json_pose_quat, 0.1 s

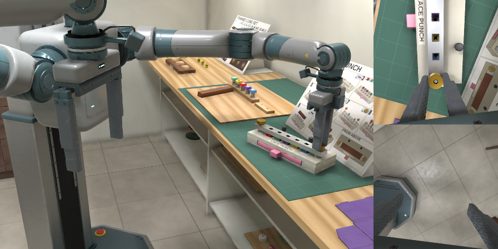R 400 -451 1072, 0 0 -100, 0 -100 0, 128. L 779 121 886, 0 0 -100, 43 90 0, 27. Base. Camera 774 -987 1382, -32 86 -39, 94 35 0
{"right": {"position": [0.400, -0.451, 1.072], "rotation": [0.001, -1.000, 0.000, 0.001], "gripper": 0.128}, "left": {"position": [0.779, 0.121, 0.886], "rotation": [0.001, -0.219, -0.976, 0.000], "gripper": 0.027}, "base": [0.000, 0.000, 0.000]}

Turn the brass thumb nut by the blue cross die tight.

{"left": {"position": [0.780, 0.121, 0.886], "rotation": [0.001, -0.219, -0.976, -0.001], "gripper": 0.039}}
